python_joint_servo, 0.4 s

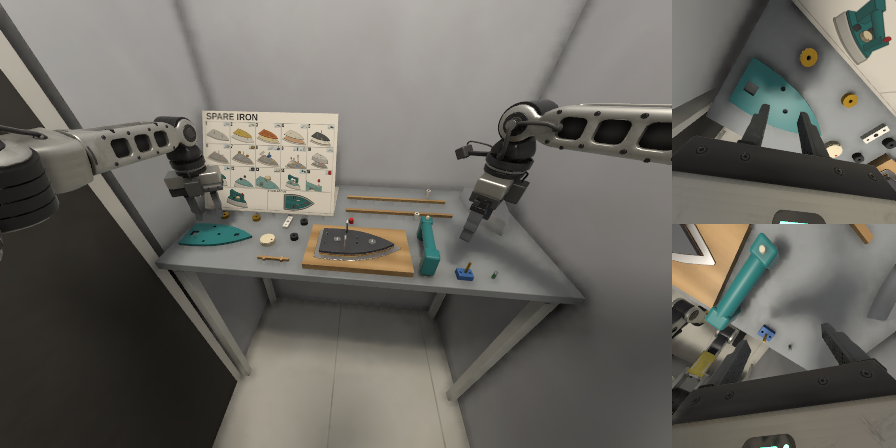R joints 109 39 -115 74 -72 82 -18, 538 -265 112, 0 1 -100, 76 -65 0, 99. L joints 97 37 -112 42 107 -83 28, 585 388 66, -1 0 -100, 42 -91 0, 40. Torso joints 327. Base. Camera 126 8 413, 79 7 -61, 9 -100 0
right.servo_j([1.907, 0.682, -2.003, 1.294, -1.256, 1.436, -0.322])
right.gripper.move(0.099)
left.servo_j([1.697, 0.639, -1.947, 0.733, 1.864, -1.453, 0.493])
left.gripper.move(0.040)
torso.move(0.327)
base.move(0.000, 0.000, 0.000)

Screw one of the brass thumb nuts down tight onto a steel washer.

left.servo_j([1.668, 0.632, -1.940, 0.668, 1.866, -1.448, 0.509])
